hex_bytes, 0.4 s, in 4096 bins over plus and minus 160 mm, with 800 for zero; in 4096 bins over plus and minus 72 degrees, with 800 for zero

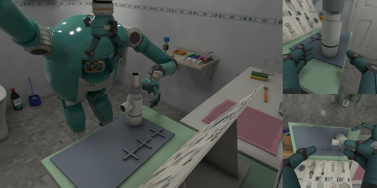R -104 202 583, 1 100 3, 56 -3 83, 57, tips 0 -37 136, 12 37 137, -12 37 137. L 18 390 679, -33 20 -92, -94 -1 34, 75, tips 0 47 146, 12 -45 146, -12 -45 147. Camera 1254, 2 47 88, 100 -4 0

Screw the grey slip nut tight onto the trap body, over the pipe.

8008008008008008008C18008008008008008008008008008967FA71D80080080067D800800800800800800800800800
